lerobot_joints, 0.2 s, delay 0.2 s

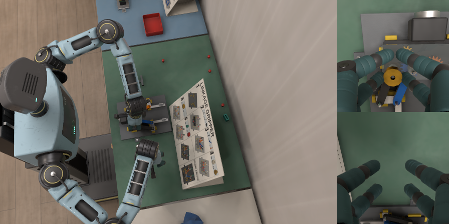R joints 75 56 -81 121 -100 92 65, 404 -191 110, 0 -2 -100, -100 1 0, 30, tips 18 -23 131, 19 23 131, -19 23 131, -19 -23 131. L joints 109 13 -124 107 -66 58 167, 341 19 66, -19 1 -98, 4 100 0, 1, tips 19 11 128, 19 -6 127, -19 -17 131, -19 18 131. Torso joints 704. Base. Camera 444 -463 1371, 5 36 -93, 98 -18 -2
{"right_j1.pos": 74.8, "right_j2.pos": 55.8, "right_j3.pos": -81.0, "right_j4.pos": 120.7, "right_j5.pos": -100.0, "right_j6.pos": 92.2, "right_j7.pos": 65.0, "right_grip.pos": 27, "right_thumb_x.pos": 18.4, "right_thumb_y.pos": -23.1, "right_thumb_z.pos": 131.0, "right_index_x.pos": 18.6, "right_index_y.pos": 23.0, "right_index_z.pos": 130.9, "right_middle_x.pos": -18.6, "right_middle_y.pos": 23.2, "right_middle_z.pos": 131.2, "right_ring_x.pos": -18.6, "right_ring_y.pos": -22.7, "right_ring_z.pos": 131.3, "left_j1.pos": 109.0, "left_j2.pos": 12.6, "left_j3.pos": -124.3, "left_j4.pos": 107.3, "left_j5.pos": -66.3, "left_j6.pos": 58.5, "left_j7.pos": 166.9, "left_grip.pos": 1, "left_thumb_x.pos": 18.6, "left_thumb_y.pos": 11.1, "left_thumb_z.pos": 128.3, "left_index_x.pos": 18.6, "left_index_y.pos": -6.4, "left_index_z.pos": 127.1, "left_middle_x.pos": -18.6, "left_middle_y.pos": -17.4, "left_middle_z.pos": 130.9, "left_ring_x.pos": -18.6, "left_ring_y.pos": 17.8, "left_ring_z.pos": 130.9, "t1.pos": 703.7, "forward.pos": 0.0, "left.pos": 0.0, "turn_left.pos": 0.0}

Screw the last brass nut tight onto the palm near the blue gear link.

{"right_j1.pos": 74.8, "right_j2.pos": 55.8, "right_j3.pos": -81.0, "right_j4.pos": 120.7, "right_j5.pos": -100.0, "right_j6.pos": 92.2, "right_j7.pos": 65.0, "right_grip.pos": 27, "right_thumb_x.pos": 18.1, "right_thumb_y.pos": -23.0, "right_thumb_z.pos": 130.7, "right_index_x.pos": 18.6, "right_index_y.pos": 23.0, "right_index_z.pos": 131.5, "right_middle_x.pos": -18.6, "right_middle_y.pos": 22.7, "right_middle_z.pos": 131.5, "right_ring_x.pos": -18.6, "right_ring_y.pos": -23.0, "right_ring_z.pos": 131.4, "left_j1.pos": 107.1, "left_j2.pos": 10.6, "left_j3.pos": -121.9, "left_j4.pos": 106.0, "left_j5.pos": -71.1, "left_j6.pos": 66.3, "left_j7.pos": 132.9, "left_grip.pos": 0, "left_thumb_x.pos": 18.6, "left_thumb_y.pos": 8.3, "left_thumb_z.pos": 126.6, "left_index_x.pos": 18.6, "left_index_y.pos": -1.9, "left_index_z.pos": 125.1, "left_middle_x.pos": -18.6, "left_middle_y.pos": -1.4, "left_middle_z.pos": 124.3, "left_ring_x.pos": -18.6, "left_ring_y.pos": 2.0, "left_ring_z.pos": 124.4, "t1.pos": 703.7, "forward.pos": -0.1, "left.pos": 0.1, "turn_left.pos": 0.0}
